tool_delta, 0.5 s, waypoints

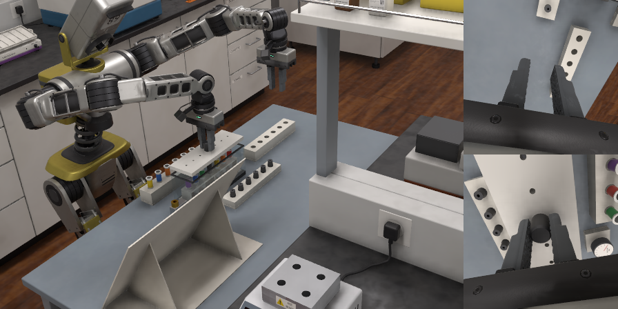R -136 913 1606, 0 100 0, -80 0 60, 21. L 86 779 1709, 0 100 0, -80 0 61, 26. Base. Camera 1071, -3 51 86, 100 7 0

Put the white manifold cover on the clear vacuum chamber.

R500500507500500501491 L500500500500500500500 B500500500
